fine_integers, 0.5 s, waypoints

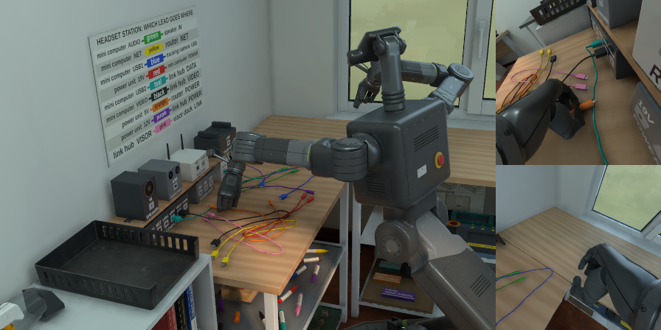R 398 -337 267, 35 21 -91, 52 -86 0, 6, tips 17 32 107, 18 62 108, 7 43 74, -10 40 66, -21 39 60. L 593 198 -4, 22 14 -97, 56 -83 0, 0, tips 17 -39 105, 19 -52 107, 7 -43 68, -10 -40 60, -21 -39 55. Base. Camera -742 1426 907, 64 -66 -38, -73 -68 -6
39780,-33701,26747,-28588,-7928,-6057,606,1736,3170,10658,1781,6245,10760,655,4306,7389,-976,3985,6616,-2136,3877,5973,59336,19755,-444,-29117,-8885,-3825,0,1746,-3894,10546,1931,-5231,10680,665,-4331,6787,-954,-3967,6028,-2051,-3914,5464,0,0,0

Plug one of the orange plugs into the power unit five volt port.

39766,-33676,26756,-28591,-7929,-6063,653,1766,3077,10643,1776,6229,10757,652,4316,7411,-980,3976,6617,-2103,3906,5859,59302,19792,454,-29061,-9074,-3678,0,2133,-6111,9020,2425,-3143,9158,667,-4384,6418,-996,-4146,5723,-2059,-4018,5229,4,-21,-1
